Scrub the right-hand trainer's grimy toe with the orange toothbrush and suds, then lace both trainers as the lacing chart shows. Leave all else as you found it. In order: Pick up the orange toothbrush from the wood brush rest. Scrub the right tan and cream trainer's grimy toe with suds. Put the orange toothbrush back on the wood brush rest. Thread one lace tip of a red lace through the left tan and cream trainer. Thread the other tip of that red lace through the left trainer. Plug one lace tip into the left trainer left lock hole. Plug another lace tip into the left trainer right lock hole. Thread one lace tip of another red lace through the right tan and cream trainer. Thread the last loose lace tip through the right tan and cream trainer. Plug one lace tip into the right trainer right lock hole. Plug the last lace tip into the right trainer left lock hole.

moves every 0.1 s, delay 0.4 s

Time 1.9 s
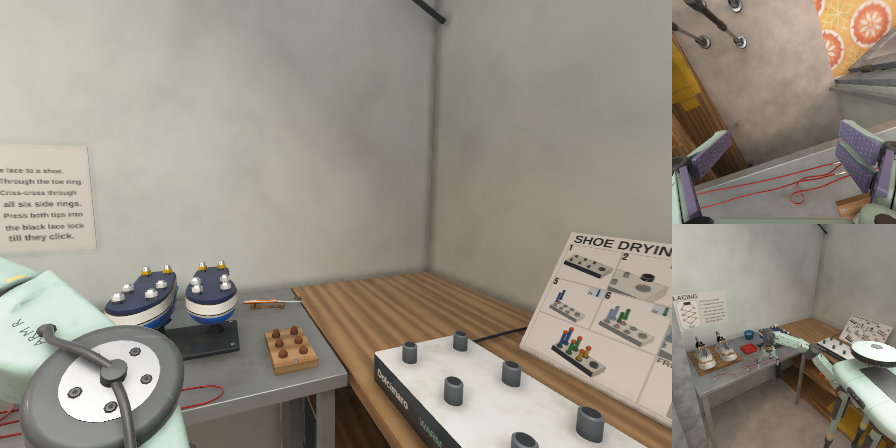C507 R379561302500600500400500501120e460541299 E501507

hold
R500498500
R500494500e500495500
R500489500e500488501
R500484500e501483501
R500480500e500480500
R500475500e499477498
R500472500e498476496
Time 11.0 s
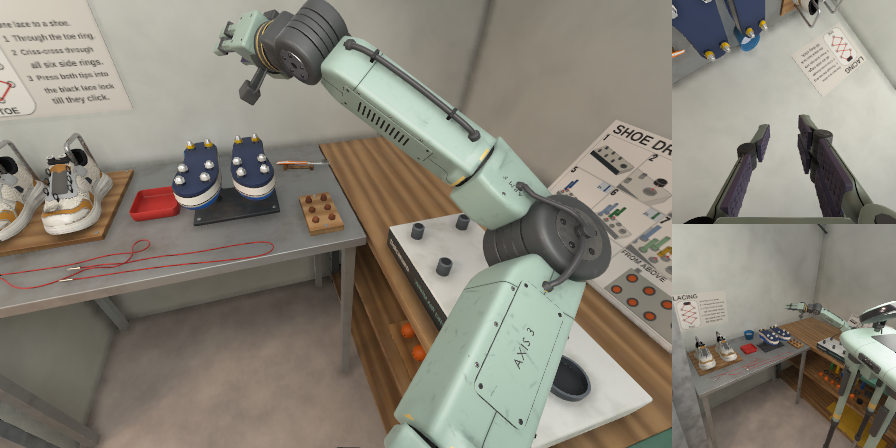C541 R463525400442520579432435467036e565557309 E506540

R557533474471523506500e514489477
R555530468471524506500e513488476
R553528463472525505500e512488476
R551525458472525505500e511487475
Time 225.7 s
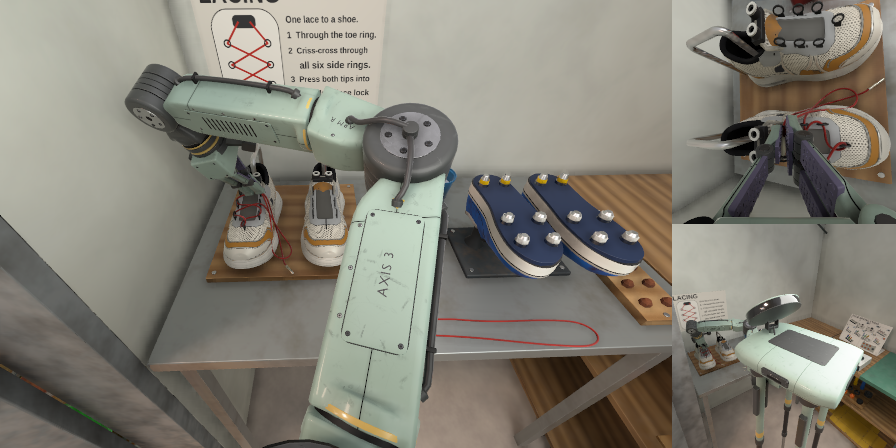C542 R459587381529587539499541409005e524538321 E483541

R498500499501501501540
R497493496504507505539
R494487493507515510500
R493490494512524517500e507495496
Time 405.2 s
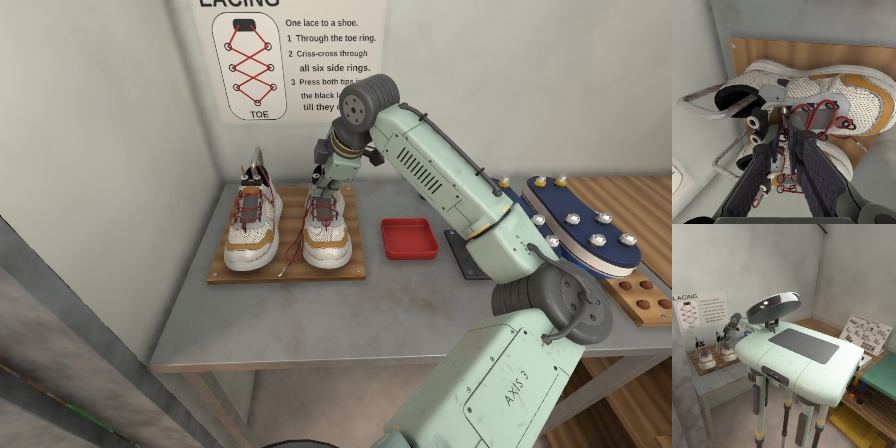C542 R497590383468587537507541409010e569577299 E483541

R505501498518465474500e505494493
R505501499517463472500e505493493
R505502498515465472500e505492492
R505501498514465471500e505489491
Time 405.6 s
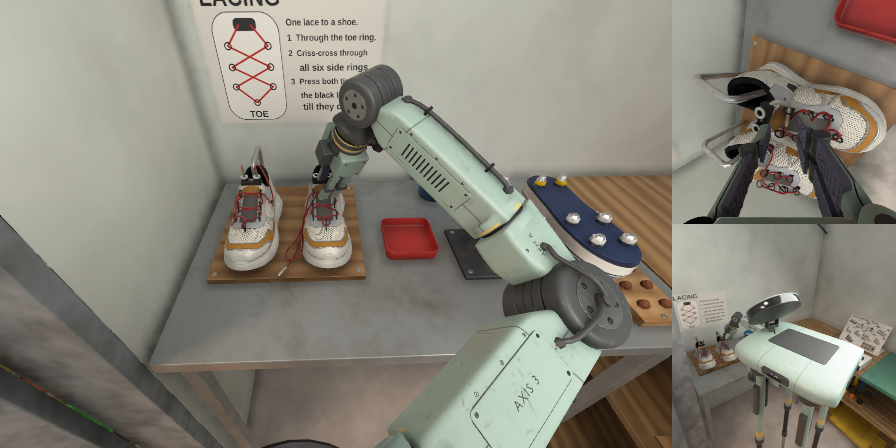C542 R499585381473587542538550422037e571574297 E483541

R505500498513465470500
R505500499512467470500
R503500499507480481500
hold
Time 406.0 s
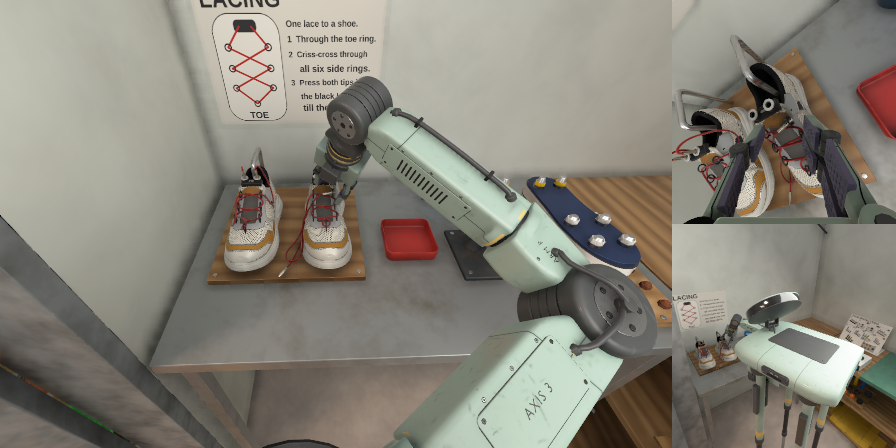C542 R502587381484584552587537468048e573571294 E483541

R500500500500499499500
hold
hold
hold
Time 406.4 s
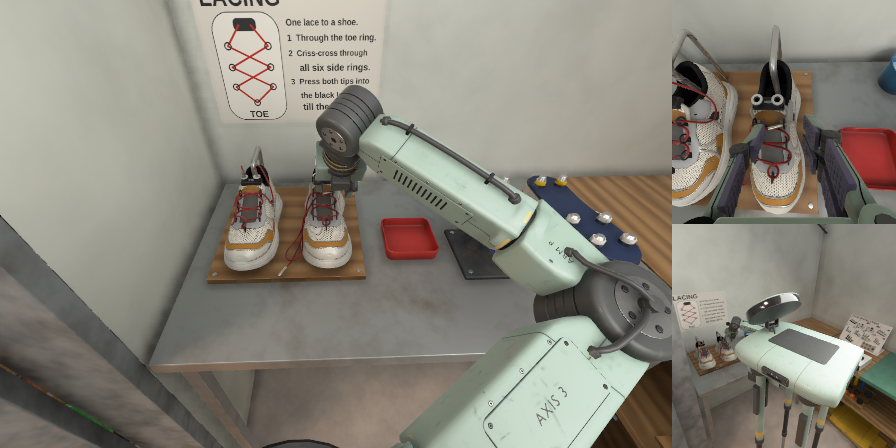C542 R503586380491581558600506507048e575567291 E483541

R498508501
R497516503
R497516504
R498511504500500501500
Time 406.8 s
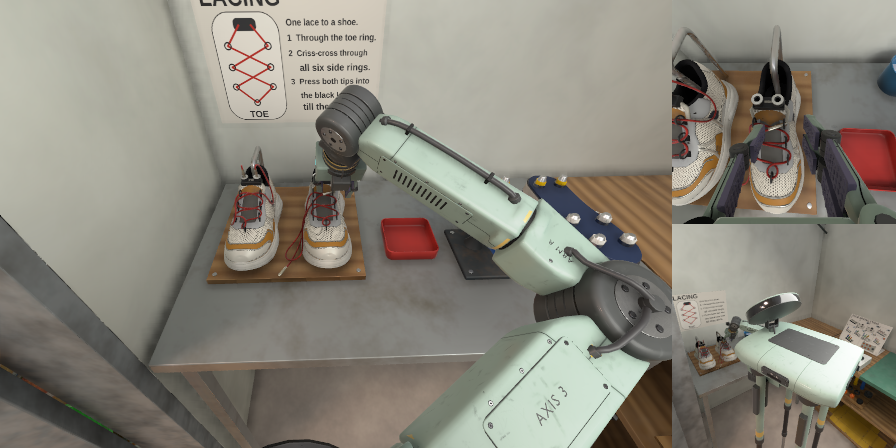C542 R503586380491581558600505508048e575567291 E483541

R502505503500499502500
R506502503500498503500e504504494
R508500503
R509499503500500499500
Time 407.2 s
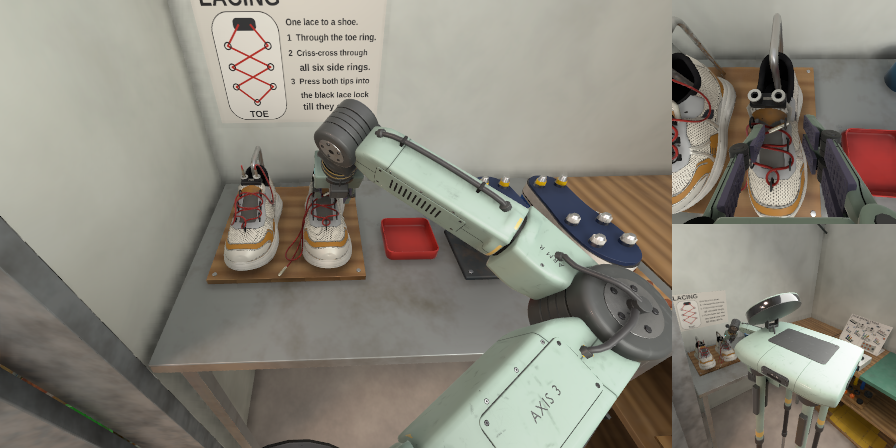C542 R502592381491581558600505508048e575570291 E483541

R509499503501504495500
R508497501501506492500
R504490494500504495500
R502485488500500500500
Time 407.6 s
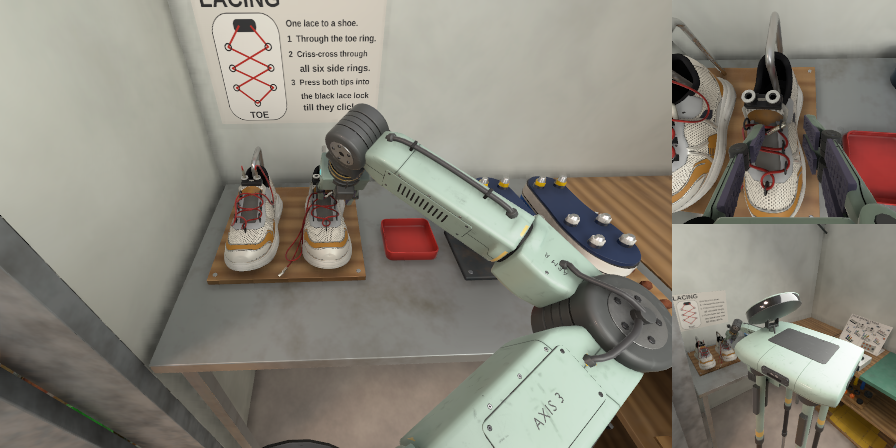C542 R504593382487581558599508510049e576572290 E483541

R500488490
R499495496
hold
hold
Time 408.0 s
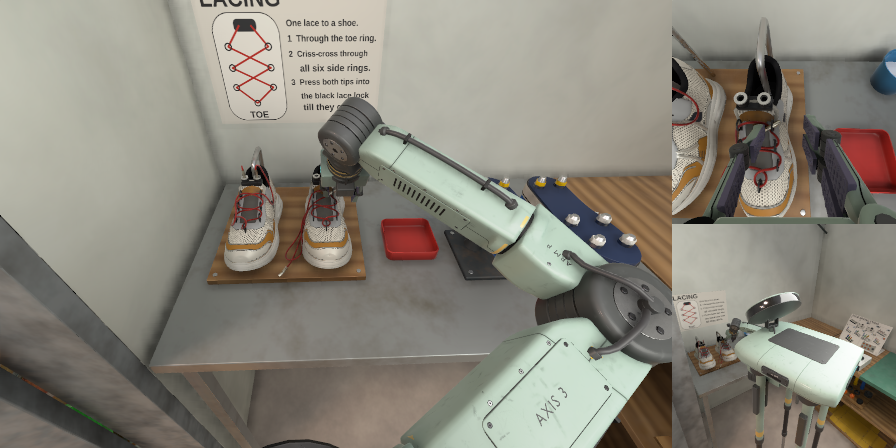C542 R507590381496581559600502505048e575568290 E483541

R501500501498512512474
R503501501497524523500
R503501502496529526500e502516499
R503501502495529526500
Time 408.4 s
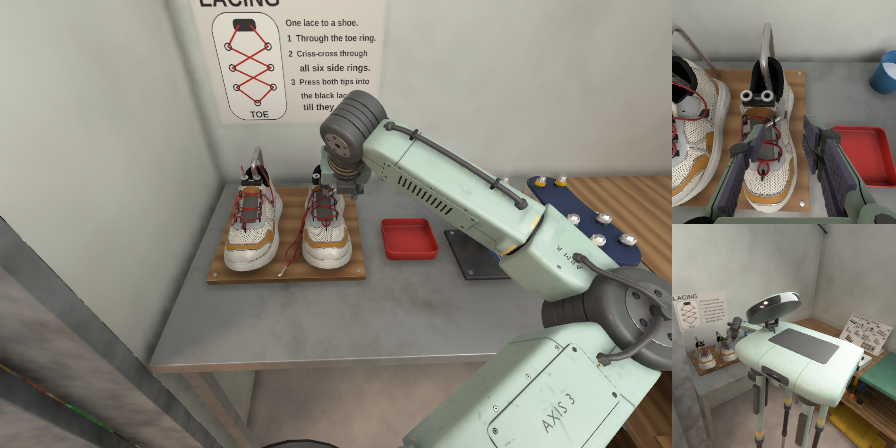C542 R506587379494581559600503506048e576567289 E483541

R503500502495529526500
R504501502494530527500e502514498
R503501502494529526500
R503500501493528526500
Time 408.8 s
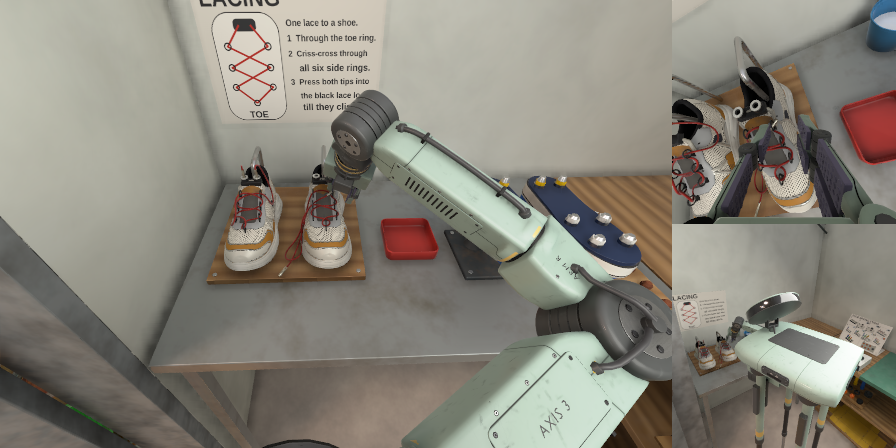C542 R507587380489581558591532473030e577572288 E483541

R503500502492528526500
R503501502493526524500
R502501501495517515500
R501500500498506505500
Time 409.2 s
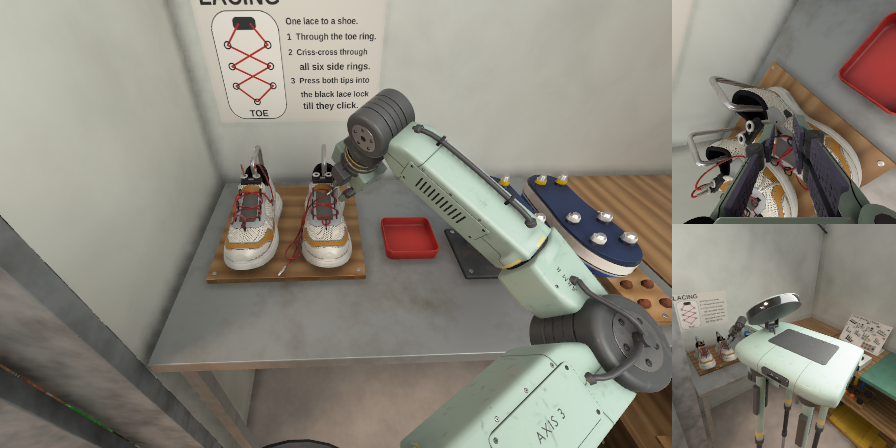C542 R509587380482580557552557437022e577577288 E483541

hold
hold
R498500499504487489526e501494499
R496501498508473478500
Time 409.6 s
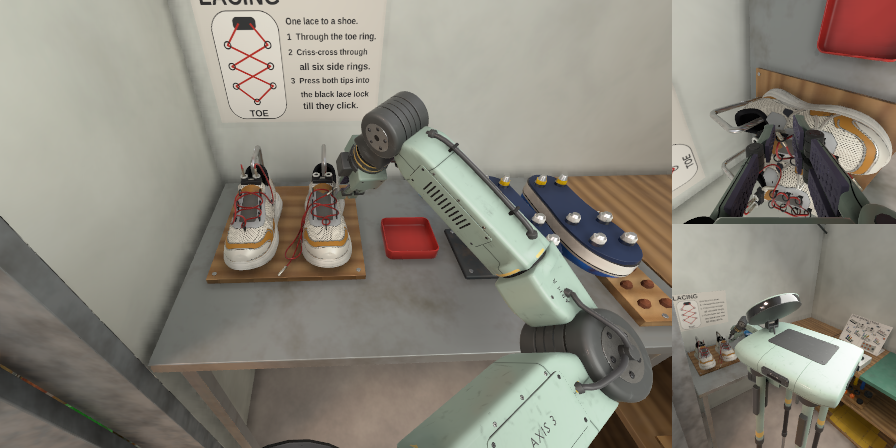C542 R510587381477579556513560421022e577584288 E483541

R496501498509468474500e502487498
R496501498509467474500e502488498
R497500497509468475500e502488497
R496501497508467474500
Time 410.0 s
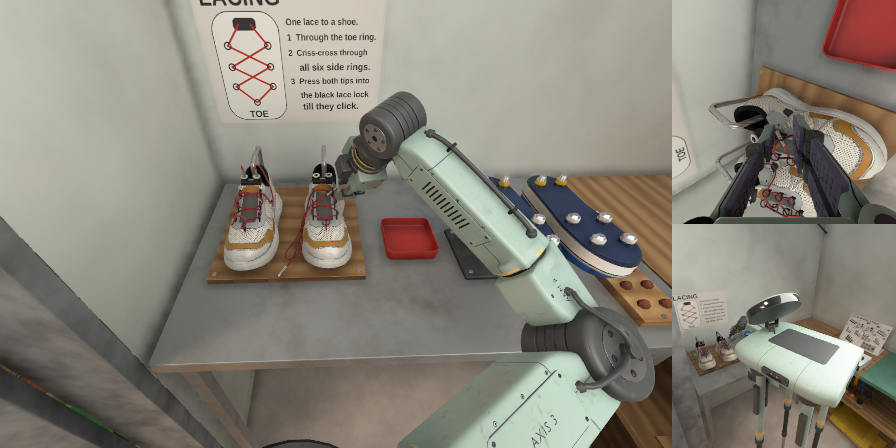C542 R509588381478579557529561426024e577584288 E483541

R496500498508467473500
R496501498507468474500
R496504501506472478500
R496508504505478483500e499493501
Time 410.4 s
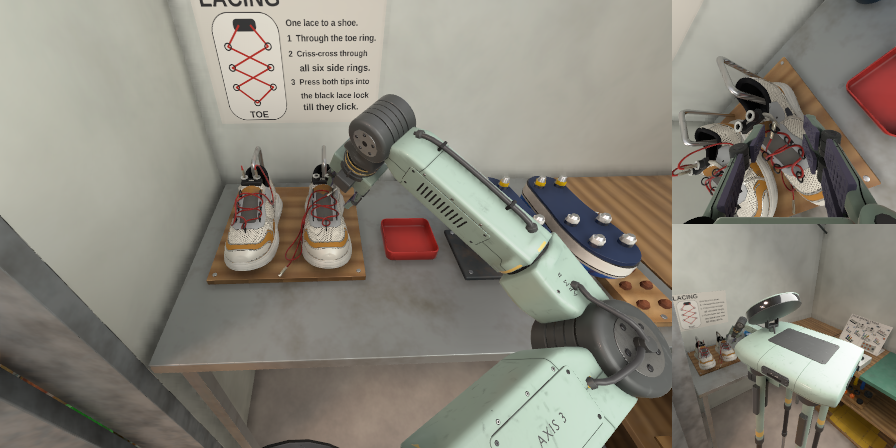C542 R508588380481580557579547461048e577579287 E483541

R497511507503487490500e500498503
R498511508501496496500
R500507506500502496500
R503501503500506494500
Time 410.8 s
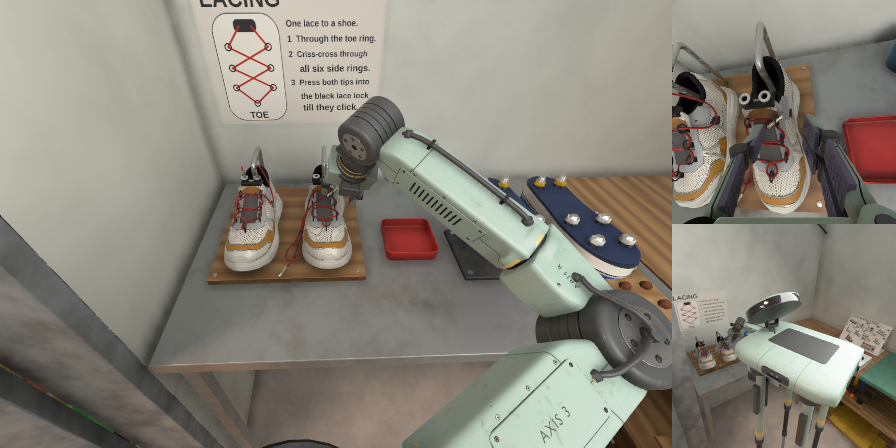C542 R506590380484580558599517504048e577575288 E483541

R505497502500506493500
R506497501500505494500
R504490494
R499484487
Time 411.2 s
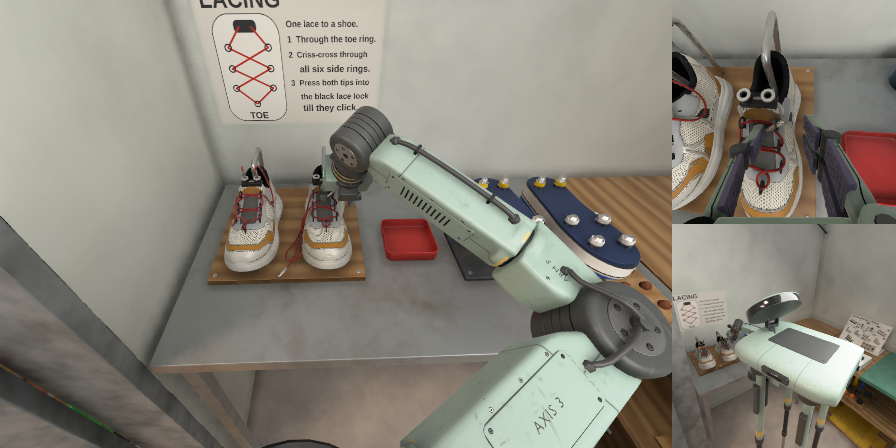C542 R505593382489581558599507510049e576574289 E483541

R498487489
R499495496
R500500500500500500500
hold
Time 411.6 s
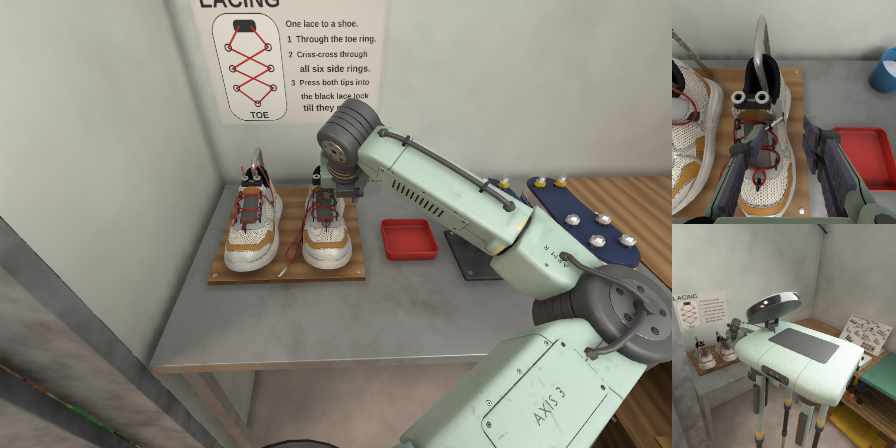C542 R507590381497581558600501504048e575569290 E483541

R500500500500502502474
R501500501499512511500
R503500502498522521500e502512498
R503501502497528527500
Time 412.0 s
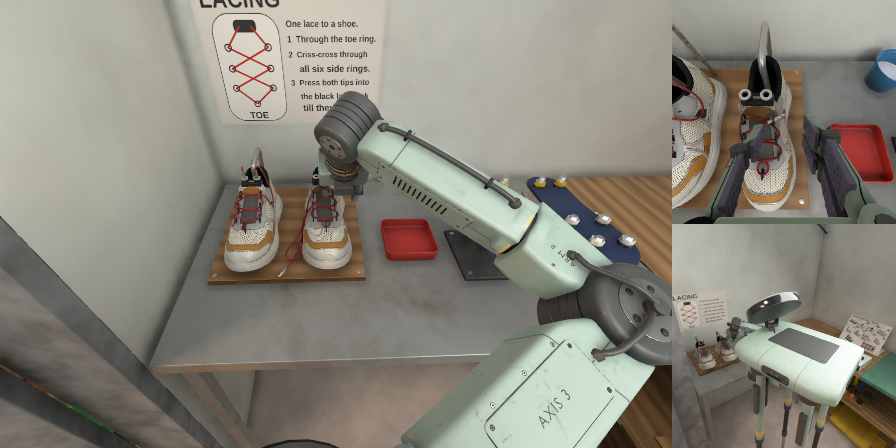C542 R506588379497581559600500504048e575567290 E483541

R503501502497528527500
R503500503496529527500
R504501503495529527500
R503501502494528527500e501517498
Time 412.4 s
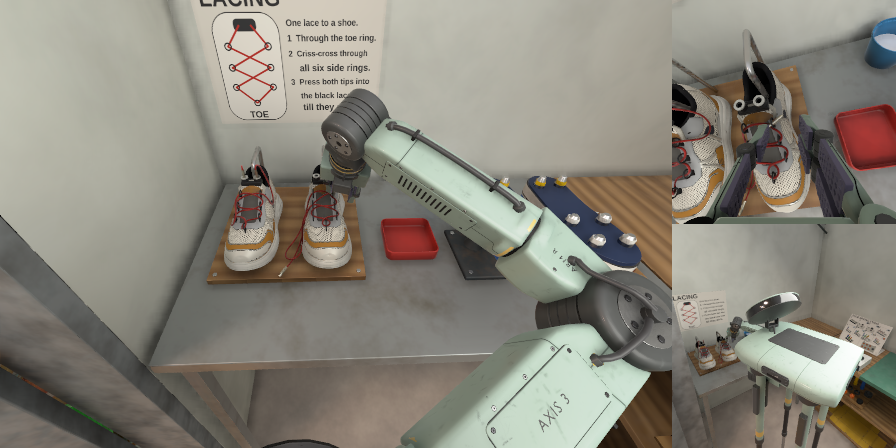C542 R507587379493581558596521482033e576569290 E483541

R503501502494528527500
R503500502493528527500
R503501502492526525500
R501501501495516515500
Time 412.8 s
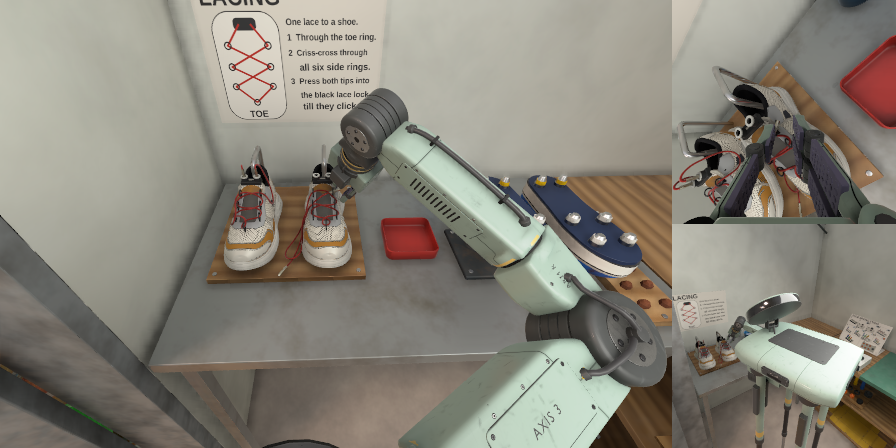C542 R508587380486581558570549448022e576577289 E483541

R500500501499506505500
R500500500500501501500
R500500500
Re501494499
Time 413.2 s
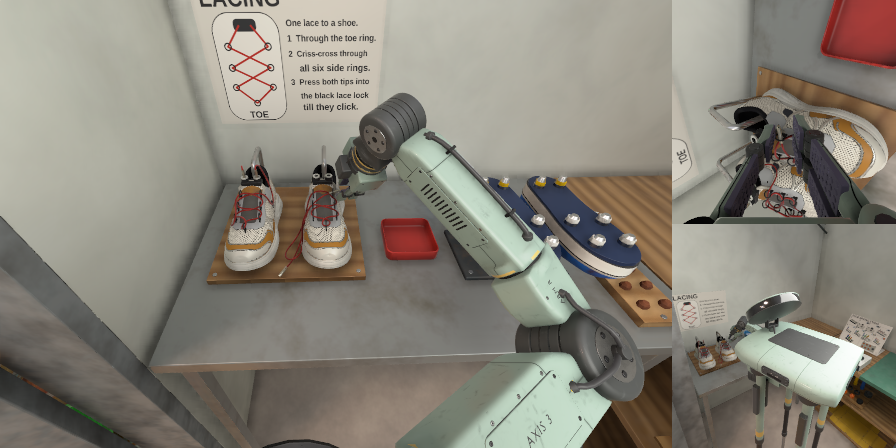C542 R510588381477579556516560422022e576585289 E483541

Re506483493
Re509472488
hold
Re507462485
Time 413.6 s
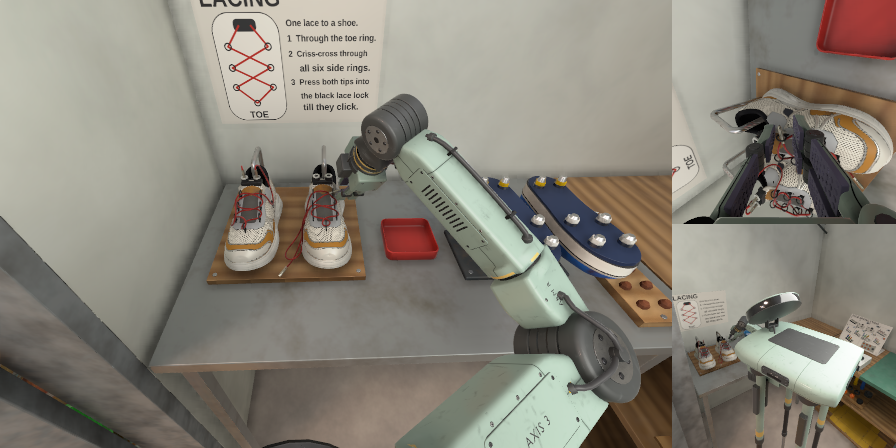C542 R510588381477579557513560421022e576586289 E483541

Re507451481
Re504454482
Re500464487
Re499473490
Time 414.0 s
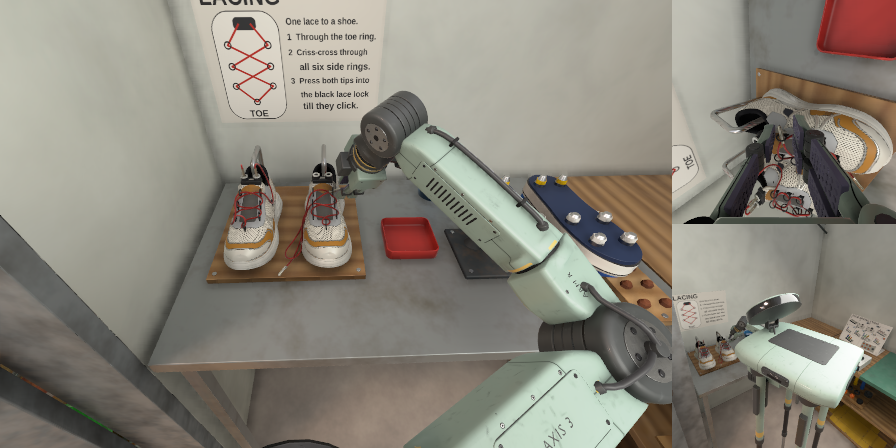C542 R510587381477579557513560421022e578578286 E483541

hold
hold
hold
R500502503496494501495
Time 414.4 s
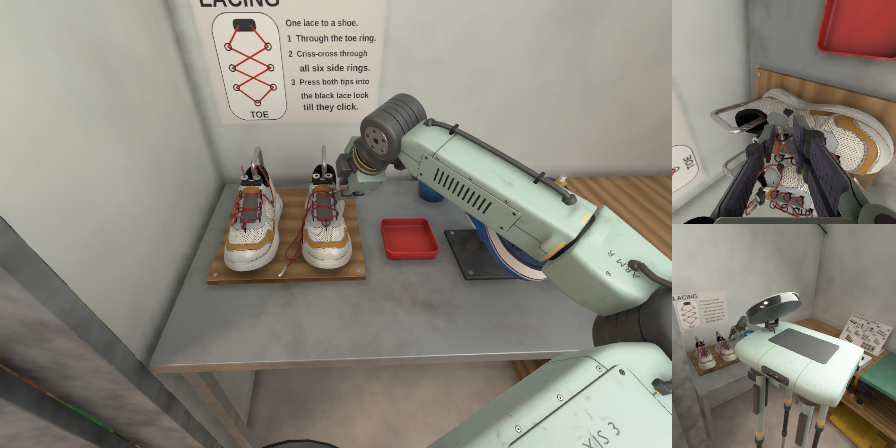C542 R510588381477579557513560421022e580560278 E483541

R500503507492487503500
R501503509490484504500
R500503508491484505500
R500503508492484506500
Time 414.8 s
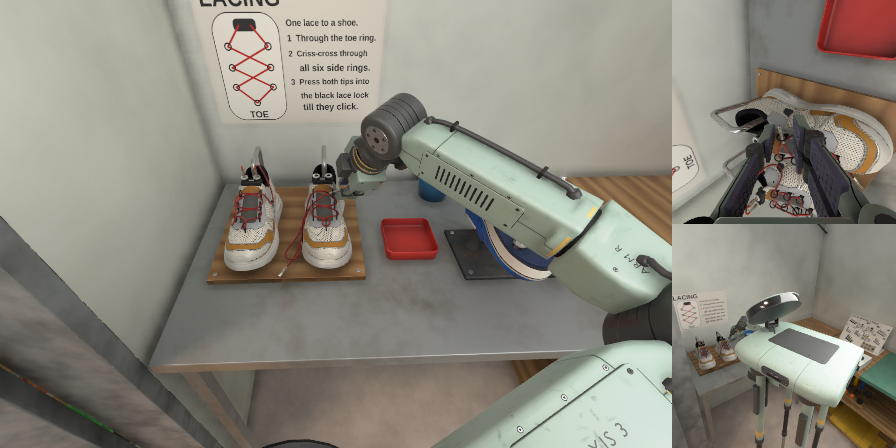C542 R510588381476579556514560421022e580557277 E483541

R500503508493484506500e490511520
R500503508493485506500
R500503507494486507500
R497506506496491505500
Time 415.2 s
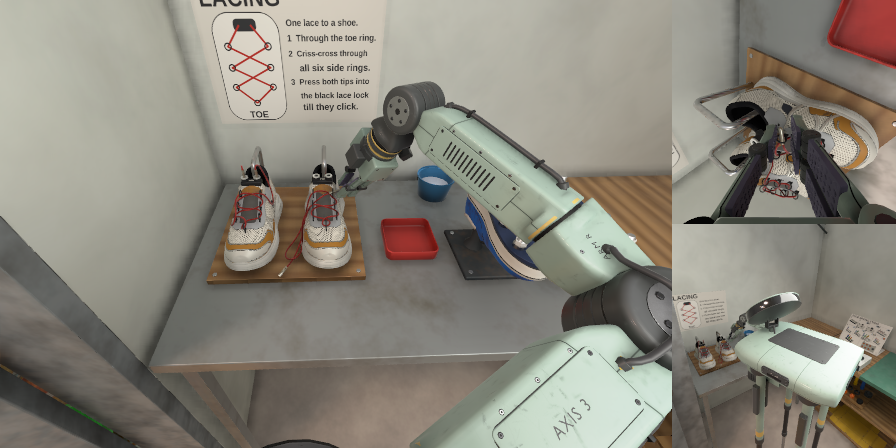C542 R510589385460584537529550419017e578563285 E483541

R495509504499497502483
R496506501
hold
hold
